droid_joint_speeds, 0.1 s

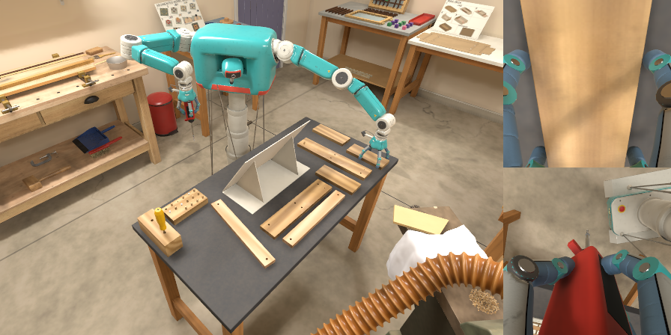R joints 91 50 -84 115 -85 78 138, 384 -131 227, -1 1 -100, -58 82 2, 36, tips 0 -23 122, 24 0 122, 0 26 122, -25 0 122. L joints 32 78 -89 29 -37 58 136, 250 797 20, 0 -1 -100, -97 -23 0, 123, tips 0 68 124, 68 0 123, 0 -68 124, -68 0 123. Torso joints 495. Base. Camera 1635 485 1033, -74 -18 -65, -24 97 1

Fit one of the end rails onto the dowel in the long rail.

[0.00, 0.00, 0.00, 0.01, 0.00, 0.00, 0.00, 0.83, 0.000, 0.000, 0.000, 0.000, 0.000, 0.000, 0.000, 0.000, 0.000, 0.000, 0.000, 0.000, 0.00, 0.01, 0.00, 0.02, 0.00, -0.01, 0.00, 0.07, 0.000, -0.023, 0.002, -0.019, 0.000, 0.000, 0.000, 0.013, 0.000, 0.021, 0.000, 0.000, 0.000, 0.000, 0.000, 0.00]
